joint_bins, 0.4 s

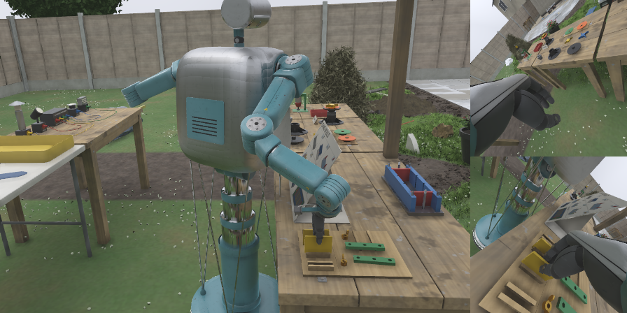R joints -58 0 75 78 94 -95 -131, -180 -455 61, 0 0 -100, 83 56 0, 1, tips 15 39 125, 21 55 126, 4 56 125. L joints -47 53 62 131 71 -71 7, 302 479 269, -1 1 -100, -100 0 1, 24, tips 15 -27 124, 21 -66 125, 4 -66 125. Torso joints 369. Base. Camera -1071 -901 655, 72 61 -32, 63 -77 -4

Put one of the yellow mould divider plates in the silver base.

113 128 143 174 148 117 173 0 128 128 128 128 128 128 128 128 128 128 128 128 128 128 128 129 65 128 128 128 128 128 128 128 128 128 128 128 128 128
